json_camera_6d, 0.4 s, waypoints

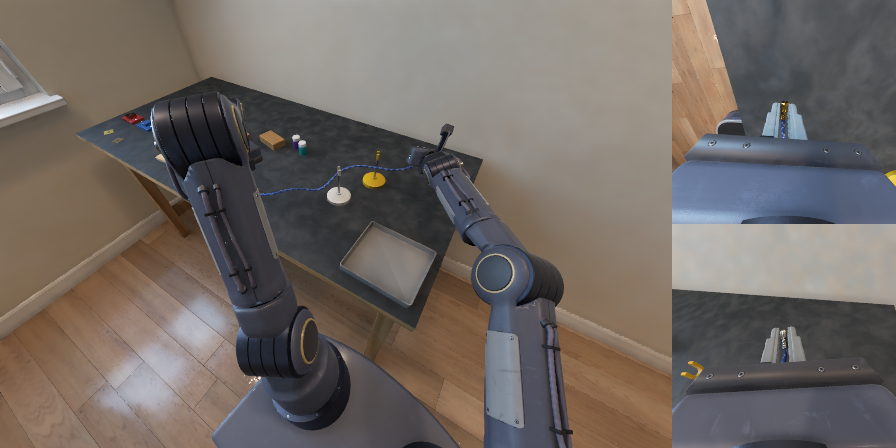R 274 -237 804, 6 -49 87, 99 16 2, 11. L -268 -120 758, -6 61 79, 67 -56 48, 11. Camera 588, 0 -64 -77
{"right": {"position": [0.274, -0.237, 0.804], "rotation": [0.144, -0.860, -0.490, 0.988, 0.157, 0.016], "gripper": 0.011}, "left": {"position": [-0.268, -0.120, 0.758], "rotation": [-0.740, -0.555, 0.379, 0.670, -0.563, 0.484], "gripper": 0.011}}

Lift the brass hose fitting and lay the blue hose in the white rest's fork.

{"right": {"position": [0.265, -0.180, 0.837], "rotation": [0.202, -0.933, -0.296, 0.963, 0.244, -0.111], "gripper": 0.001}, "left": {"position": [-0.255, -0.106, 0.797], "rotation": [-0.782, -0.520, 0.344, 0.620, -0.594, 0.512], "gripper": 0.000}}
